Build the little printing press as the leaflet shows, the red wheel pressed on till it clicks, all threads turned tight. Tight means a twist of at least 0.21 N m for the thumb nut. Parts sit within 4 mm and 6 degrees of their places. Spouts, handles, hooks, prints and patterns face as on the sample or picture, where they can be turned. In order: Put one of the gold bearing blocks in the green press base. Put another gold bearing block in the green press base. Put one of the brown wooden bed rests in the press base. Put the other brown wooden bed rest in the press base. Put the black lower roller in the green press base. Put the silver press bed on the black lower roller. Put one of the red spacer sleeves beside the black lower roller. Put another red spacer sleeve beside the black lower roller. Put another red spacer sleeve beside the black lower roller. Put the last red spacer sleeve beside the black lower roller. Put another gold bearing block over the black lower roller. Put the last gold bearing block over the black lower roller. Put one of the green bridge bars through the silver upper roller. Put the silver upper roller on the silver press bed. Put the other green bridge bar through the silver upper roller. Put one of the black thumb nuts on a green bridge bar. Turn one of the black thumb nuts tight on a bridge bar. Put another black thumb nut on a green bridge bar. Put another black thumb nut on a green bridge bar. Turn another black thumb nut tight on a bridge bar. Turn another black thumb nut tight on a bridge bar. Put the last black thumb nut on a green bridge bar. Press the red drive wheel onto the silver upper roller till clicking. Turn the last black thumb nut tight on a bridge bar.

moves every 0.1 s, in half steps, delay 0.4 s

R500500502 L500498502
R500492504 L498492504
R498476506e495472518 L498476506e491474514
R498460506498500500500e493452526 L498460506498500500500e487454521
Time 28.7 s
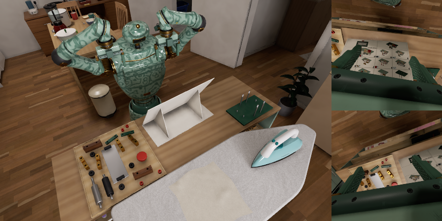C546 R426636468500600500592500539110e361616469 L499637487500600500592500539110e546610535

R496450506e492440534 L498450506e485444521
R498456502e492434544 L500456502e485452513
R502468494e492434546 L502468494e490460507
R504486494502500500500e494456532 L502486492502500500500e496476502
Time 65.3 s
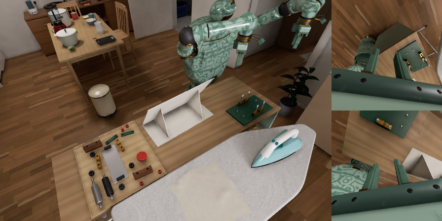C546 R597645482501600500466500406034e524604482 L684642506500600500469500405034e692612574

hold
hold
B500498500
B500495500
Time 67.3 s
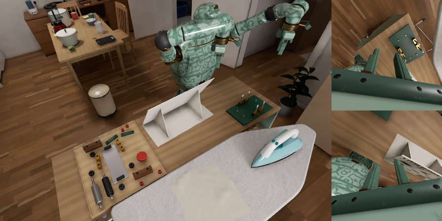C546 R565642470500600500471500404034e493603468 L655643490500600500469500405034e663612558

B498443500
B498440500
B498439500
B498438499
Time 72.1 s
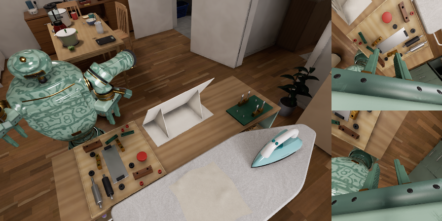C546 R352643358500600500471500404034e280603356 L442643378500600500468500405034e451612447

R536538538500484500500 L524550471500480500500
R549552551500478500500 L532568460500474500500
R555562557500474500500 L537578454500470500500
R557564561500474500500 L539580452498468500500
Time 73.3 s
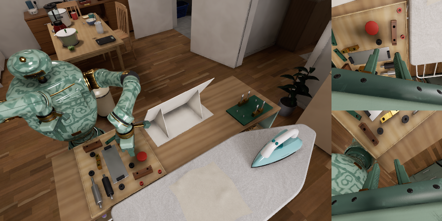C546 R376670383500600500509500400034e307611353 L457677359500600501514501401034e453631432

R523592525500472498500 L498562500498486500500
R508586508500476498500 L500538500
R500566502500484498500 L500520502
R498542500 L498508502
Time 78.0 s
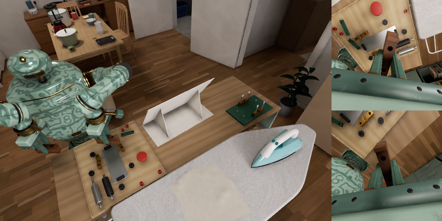C546 R368656353501600501491501400019e295609352 L430652363501600500483500402019e445616432

R475466445498514500500 L490488503500504500500
R484480463498510500500
R491492481 L500498502
hold
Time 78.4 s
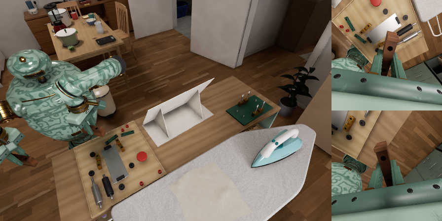C546 R361646337501600501478501403019e292606353 L421643366501600500471500404019e441611432

R500498502500500502500
hold
hold
R500500500
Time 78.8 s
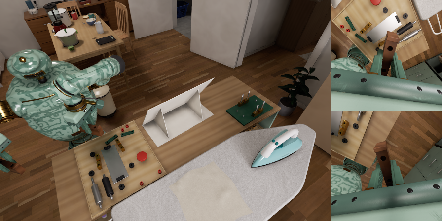C546 R358642330501600500472500404019e291605354 L420642366500600500470500405019e440610432

B500502500
B500507500
B501512500
B501517500
B501521500
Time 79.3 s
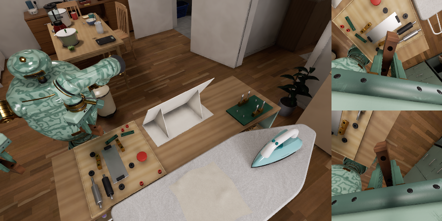C546 R358642330500600500472500404019e292605355 L420642366500600500470500405019e440610432

B501526500
B502531500
B502535500
L502500502 B502539500
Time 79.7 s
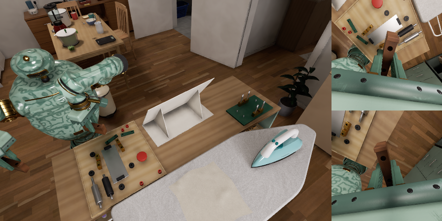C546 R362642332500600500472500404019e296605357 L424642368501600500470500405019e444610434

B502544500
B502548499
B503551500
B503554500
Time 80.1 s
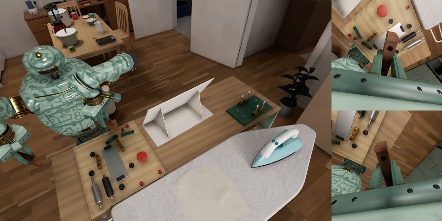C546 R373642338500600500472500404019e307605362 L436642373501600500470500405019e455610440

B503557500
B503561499
B503563500
B503564500
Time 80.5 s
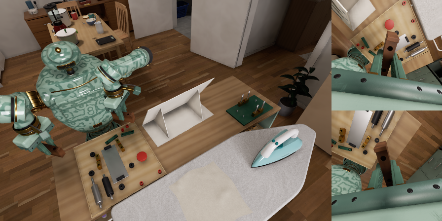C546 R391642347500600500472500404019e325605371 L453642383501600500470500405019e473610449

B503568500
B504569500
B504569500
B504570500
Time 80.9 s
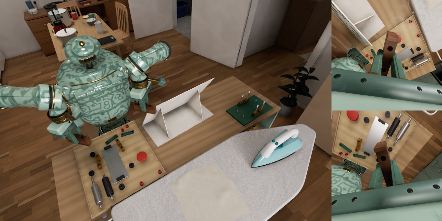C546 R414642358500600500472500404019e347605383 L476642394500600500470500405019e496610460

B503572499
B503571500
B503572500
B504570500
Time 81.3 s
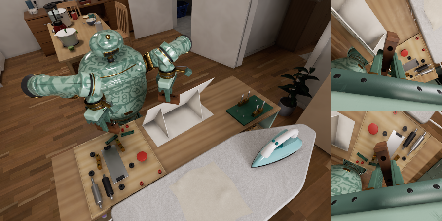C546 R443642373500600500472500404019e380605399 L505642408500600500470500405019e529610477

B504571500
B504569500
B503568500
B503565500
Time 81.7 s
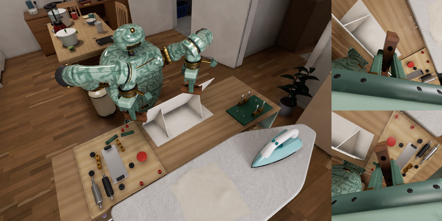C546 R467642385500600500472500404019e400605410 L529642421500600500470500405019e549610487

B503564499
B503561499
B503557500
B503555500
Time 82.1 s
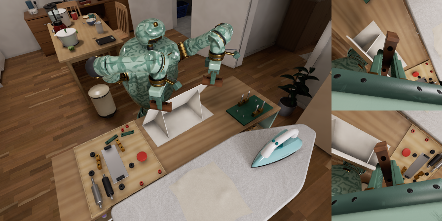C546 R497642400500600500472500404019e433605426 L559642435500600500470500405019e582610503

B503553500
B503548500
B502545500
B502540500
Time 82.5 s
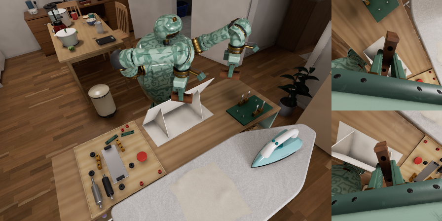C546 R517642410500600500472500404019e450605435 L579642445500600500470500405019e599610512

B502536500
B502532500
B501527500
B501522500
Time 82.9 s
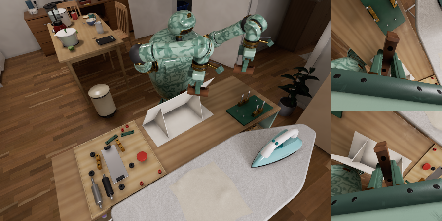C546 R536642419500600500472500404019e469605444 L598642455500600500470500405019e618610521

B501518500
B501513500
B500508500
hold
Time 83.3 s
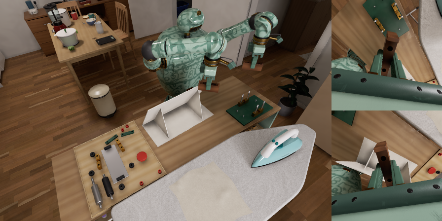C546 R548642426500600500472500404019e481605450 L610643461500600500470500405019e630610527

hold
hold
hold
hold
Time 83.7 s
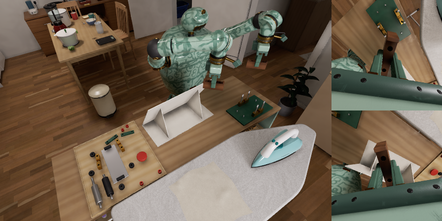C546 R554642428500600500472500404019e487605453 L616643464500600500470500405019e636610530

hold
hold
L496508496500506500500
L493522488500512500500
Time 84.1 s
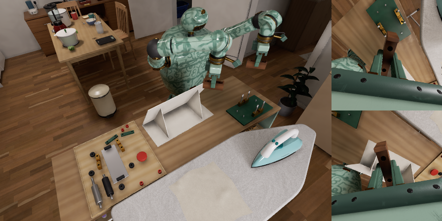C546 R553642428500600500472500404019e487605453 L615642464501600500470500405019e635610530

L487540477500522500500
L482556469500530500500
L480564463498536500500
L480568463498538500500
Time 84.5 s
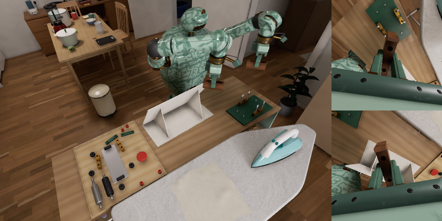C546 R553642428500600500472500404019e487605453 L615644463500600500467500406019e636611530

L480570465498538500500
L480570465500538500500
L482572467500538500500
L484576471498536500500
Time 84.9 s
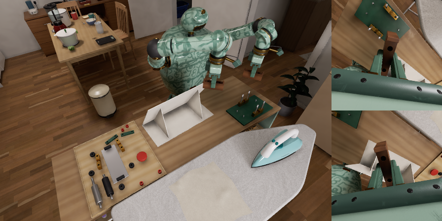C546 R553642428500600500472500404019e487605453 L611656456500600500446500416019e635616524

L491584481498534502500
L496590492500530502500
L498592498500520500500
L498588500
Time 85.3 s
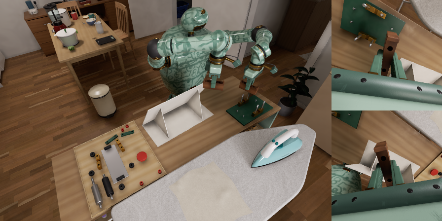C546 R553642428500600500472500404019e487605453 L607674448500600500423500436019e634627515

L500584502
L500578502
L502562502
L500542502
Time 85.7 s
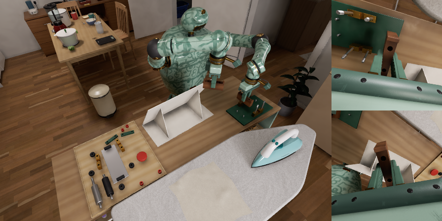C546 R553642428500600500472500404019e487605453 L606694446500600500414500449019e636638513

L500522502
L498510502
hold
hold
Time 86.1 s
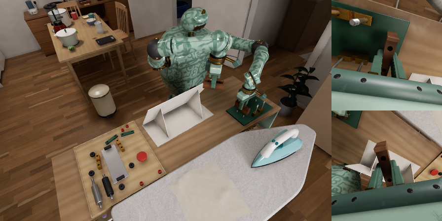C546 R553642428500600500472500404019e487605453 L606707447500600500414500449019e637645512

L500498500
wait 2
L500500502
L500504502
L500506500
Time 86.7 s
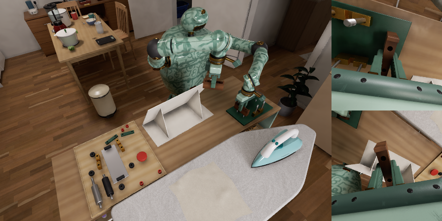C546 R553642428500600500472500404019e487605453 L606709447500600500414500449019e638647512

L500508500
L500508500
L500508502498500500500
L500508502
L500508502
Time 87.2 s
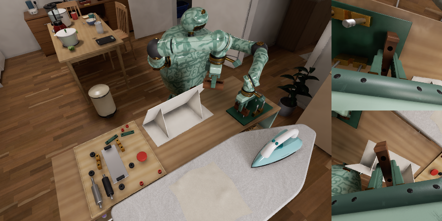C546 R553642428500600500472500404019e487605453 L606710447500600500414500449019e638648512

L500508500
L500508500
L500508500
L500508502
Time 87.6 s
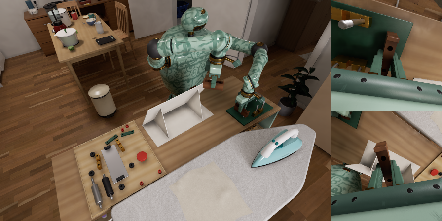C546 R553642428500600500472500404019e487605453 L607712447500600499414499449019e638649512

L500508502
L500506500
hold
hold
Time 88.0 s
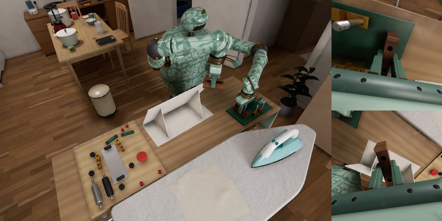C546 R553642428500600500472500404019e487605453 L607714447500600499414499449019e638650512

hold
L500500500500500500511
hold
hold
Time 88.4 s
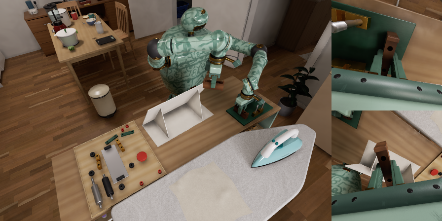C546 R553642428500600500472500404019e487605453 L607716447500600499414499449019e638651512

hold
L498490502
L498476502
L500452502
L500424502
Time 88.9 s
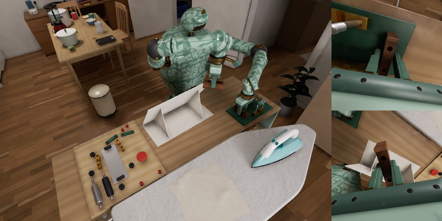C546 R553642428500600500472500404019e487605453 L607716446500600499414499449030e638651512

L498402502
L498392502
L502392506
L507394512500502500500
